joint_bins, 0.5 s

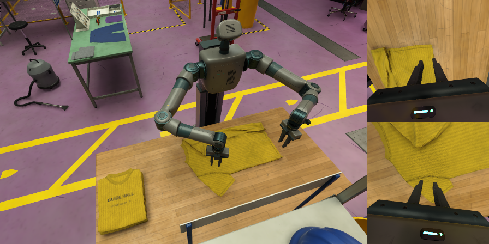R joints 81 44 -86 99 -97 89 -100, 623 -260 127, 0 -1 -100, 42 91 -1, 34. L joints 76 36 -72 97 -100 101 148, 634 201 169, 0 0 -100, 100 0 0, 31. Torso joints 735. Base. Camera 1170 -584 1248, -64 15 -75, 28 96 -4

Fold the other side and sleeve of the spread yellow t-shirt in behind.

128 123 132 106 128 129 173 68 125 130 127 123 125 124 121 63 128 128 128 128
